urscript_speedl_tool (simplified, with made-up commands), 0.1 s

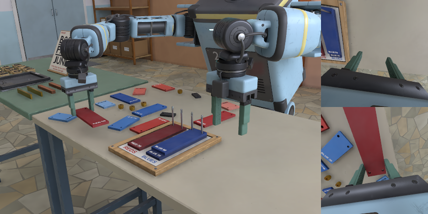R -286 364 1031, -1 100 1, -81 0 -59, 55. L 149 297 693, -1 100 0, 61 0 -80, 69. Base. Camera 434, -2 33 94, 100 5 0

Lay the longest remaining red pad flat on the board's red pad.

right: speedl(in_tool([0.172, -0.150, -0.091, 0.00, 0.00, 1.13]), a=5)
right: rq_move(162)
left: speedl(in_tool([0.000, 0.000, 0.000, 0.00, 0.00, 0.00]), a=5)
left: rq_move(95)
set_base([0.000, 0.000, 0.00])
